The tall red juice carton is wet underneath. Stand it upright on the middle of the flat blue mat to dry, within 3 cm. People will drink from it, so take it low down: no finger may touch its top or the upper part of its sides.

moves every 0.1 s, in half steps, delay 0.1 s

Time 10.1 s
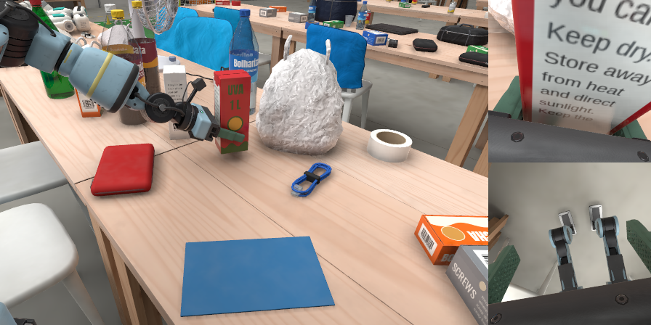C532 R473559256500600501492501400110e476517179 L500597441586542530533500405060e393529403

hold
hold
hold
L500492498
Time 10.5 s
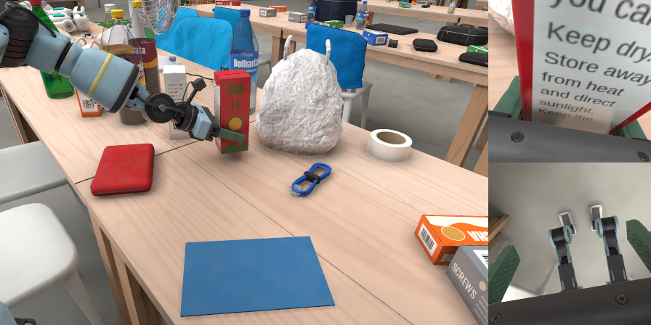C532 R473559256500600501492501400110e476517179 L500597441586542530533500405060e393529403

hold
L498494498
hold
hold
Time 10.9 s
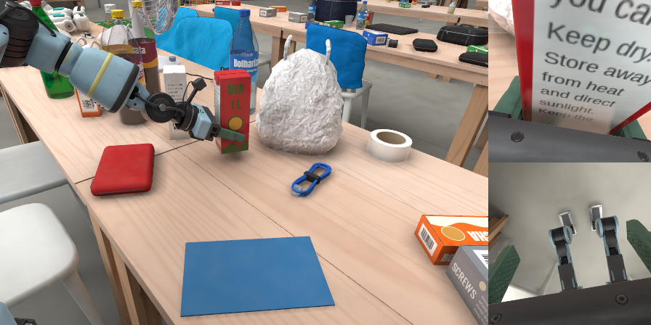C532 R473559256500600501492501400110e476517179 L500597441586542530533500405060e393529403

L501492484500502500500
L503492467500506500500
L507492444502510500500
L508492428502514500500
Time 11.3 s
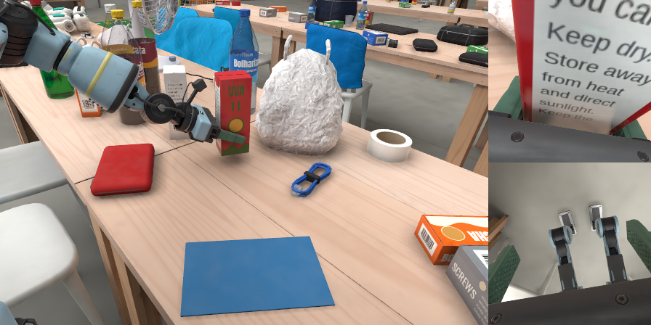C532 R473559256500600501492501400110e476517179 L501596436586543527530500405060e393528403

L513492409500518500500e496494499
L515492396500520498500e496496499
L515492388500522498500
L515494386500522500500
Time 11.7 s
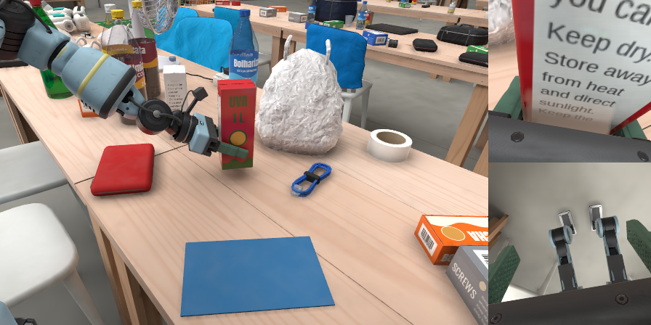C532 R473559256500600501492501400110e476516179 L504596416590542516517500401060e393526403

L515494388500522500500
L515496386500522500500
L514494390500522500500
L515494386498524500500
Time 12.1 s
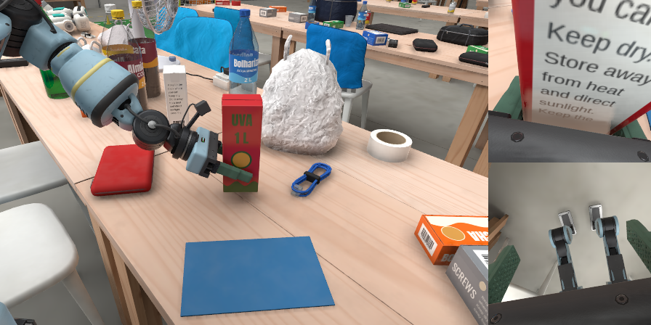C532 R473559256500600501492501400110e476517179 L507595392591542501501501400060e397524403

L513496386498522500500
L513498386500522500500
L512498390500524498500
L513498396500524498500
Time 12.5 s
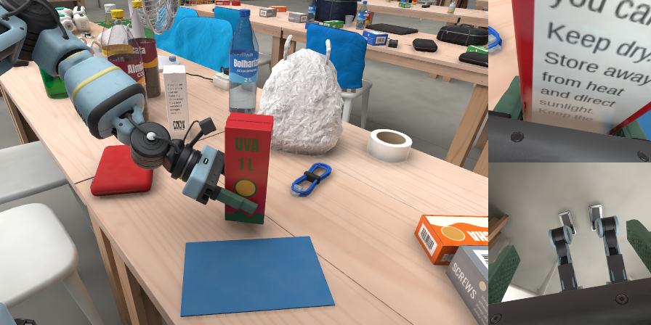C532 R473559256500600501492501400110e476517179 L510596368589543486484500401060e404526404

L510502403500524500500
L508504413500522500500
L506506428498522498500
L504510442500520498500
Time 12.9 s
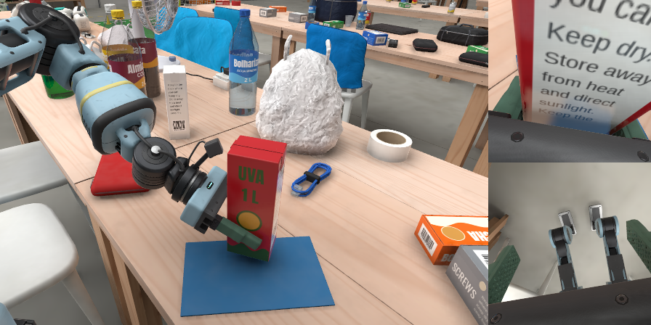C532 R473559256500600501492501400110e476517179 L512598347585542469466500406060e412534404

L503518461500516500500
L500522476500512500500
L498520490498508500500
L497514496
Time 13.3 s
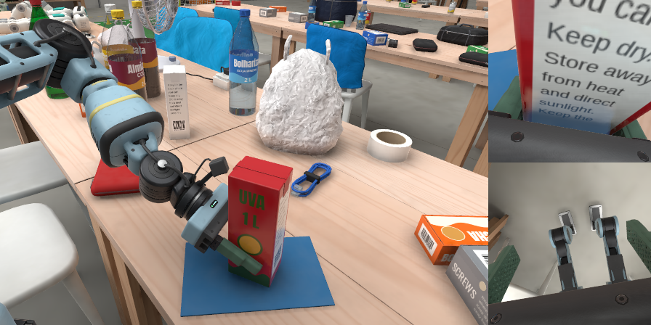C532 R473559256500600501492501400110e476517179 L512603341582543461457500410060e416539404

L498506498
hold
hold
hold
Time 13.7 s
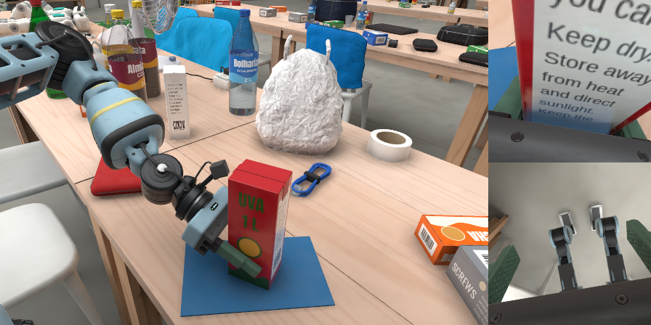C532 R473559256500600501492501400110e476517179 L512603341582542461457500410060e416539404

L500502498502500500516
L500498498502500500522
L500498500500500500500
hold
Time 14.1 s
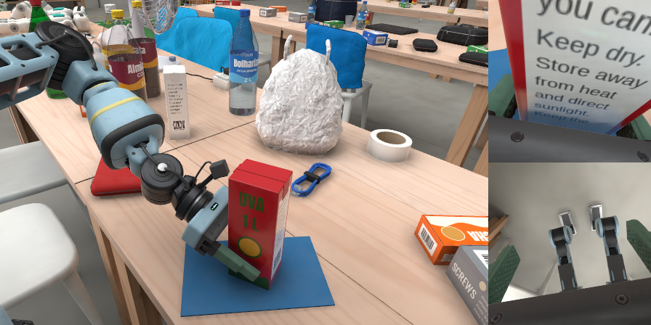C532 R473559255500600501492501400110e476517179 L512602341582542461457500410082e416539404

hold
L496502501500500500528
L485498507
L466494516
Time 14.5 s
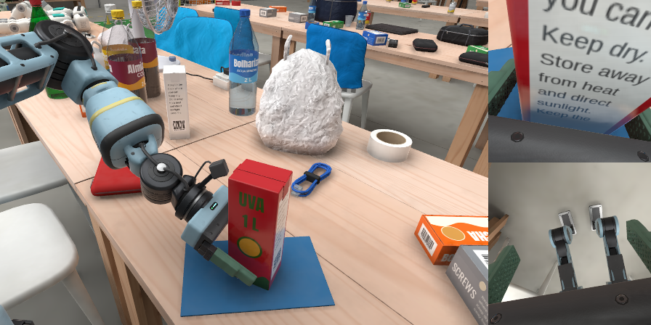C532 R473559255500600501492501400110e476517179 L512603341582542460457500410103e416539404

L446484526e454452504
L428474532e437442499
L421460538e416430494
L423452535e406436486
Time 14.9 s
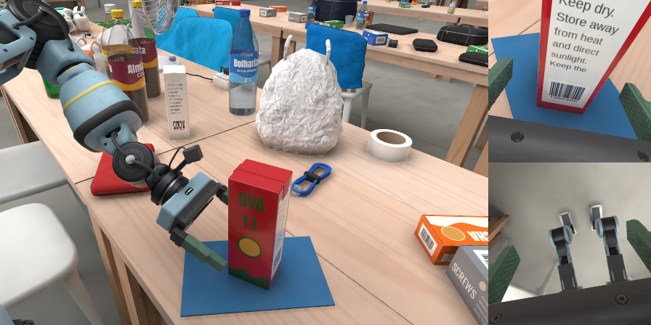C532 R473559255500600501492501400110e476517179 L497597348582542461457500410110e402526404

L438454529
L459462519
L479480510
L494494503
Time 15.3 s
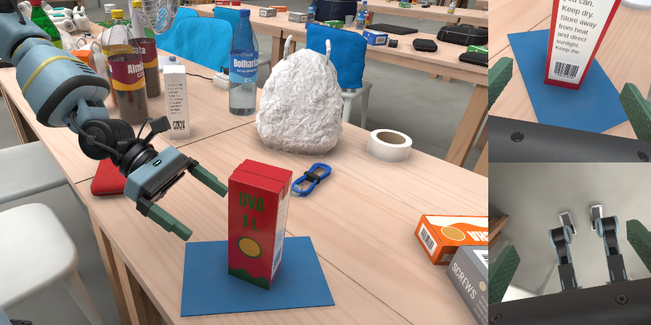C532 R473559255500600501492501400110e476517179 L487589353582542461457500410110e387519400

hold
hold
hold
hold
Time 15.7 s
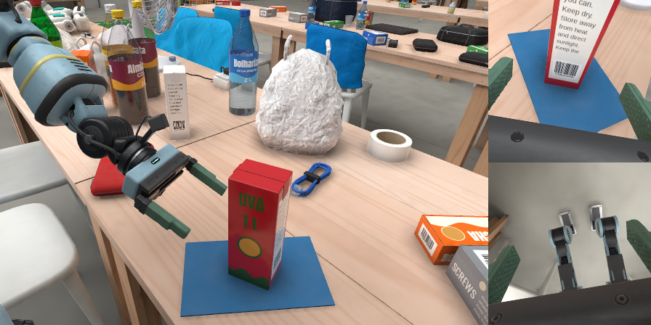C532 R473559255500600501492501400110e476517179 L488589353582542461457500410110e387519400

hold
L502502500
hold
hold
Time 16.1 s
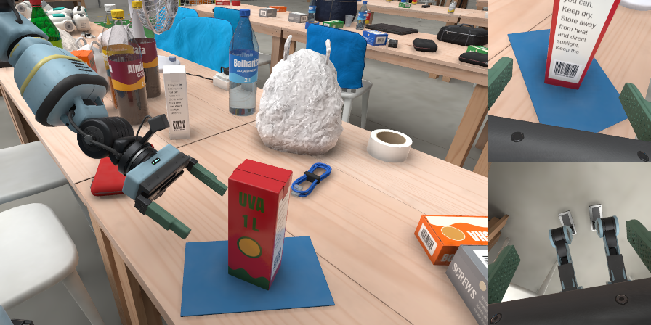C532 R473559255500600501492501400110e476517179 L488589353582542461457500410110e387519400

hold
hold
hold
hold
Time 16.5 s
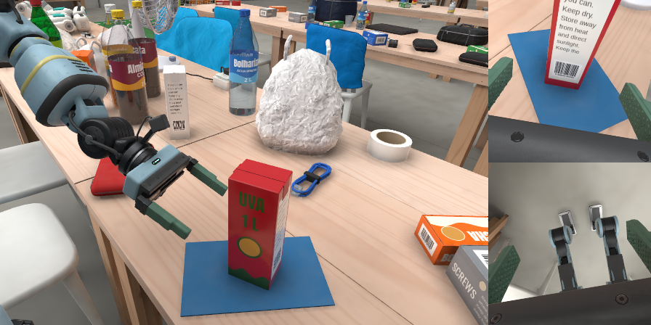C532 R473559255500600501492501400110e476517179 L488589353582542461457500410110e387519400

hold
hold
hold
hold
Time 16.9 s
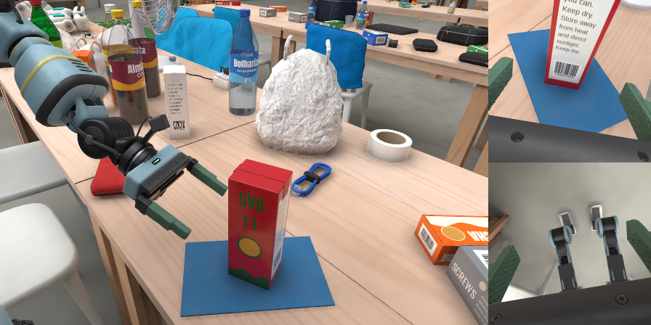C532 R473559255500600501492501400110e476517179 L488589353582542461457500410110e387519400

hold
hold
hold
hold
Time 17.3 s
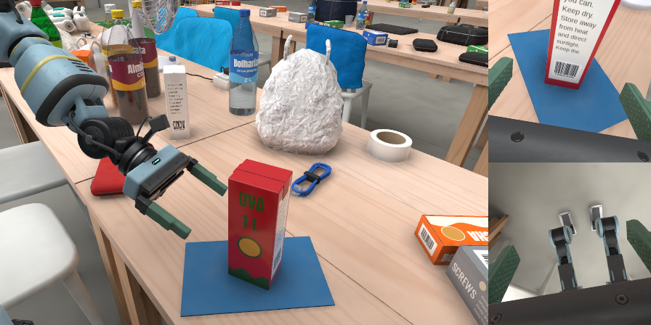C532 R473559255500600501492501400110e476517179 L488589353582542461457500410110e387519400

hold
hold
hold
hold
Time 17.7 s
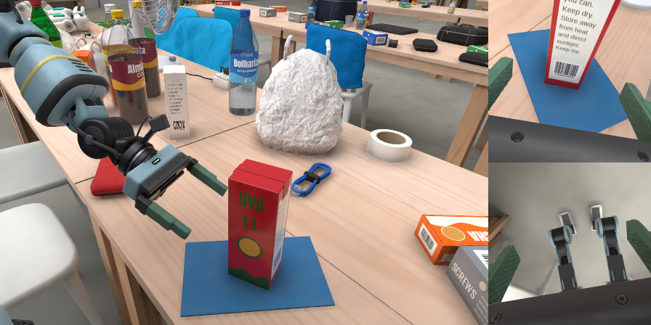C532 R473559255500600501492501400110e476517179 L488589353582542461457500410110e387519400

done
